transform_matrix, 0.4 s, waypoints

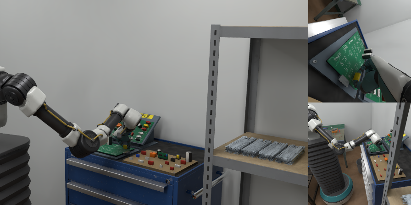R 574 -377 24, 49 -11 -86, 27 96 3, 12, tips 15 27 124, 15 63 125, 6 45 64, -10 41 58, -22 41 52. Base. Camera -1174 -1110 590, 93 31 -18, 32 -95 3
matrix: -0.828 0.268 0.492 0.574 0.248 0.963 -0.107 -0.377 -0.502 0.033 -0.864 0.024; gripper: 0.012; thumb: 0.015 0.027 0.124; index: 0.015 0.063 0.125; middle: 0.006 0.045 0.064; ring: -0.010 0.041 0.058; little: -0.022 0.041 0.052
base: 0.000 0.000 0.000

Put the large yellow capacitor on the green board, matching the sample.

matrix: -0.831 0.268 0.488 0.573 0.247 0.963 -0.108 -0.378 -0.499 0.032 -0.866 0.021; gripper: 0.000; thumb: 0.016 0.034 0.122; index: 0.016 0.056 0.123; little: -0.021 0.041 0.052
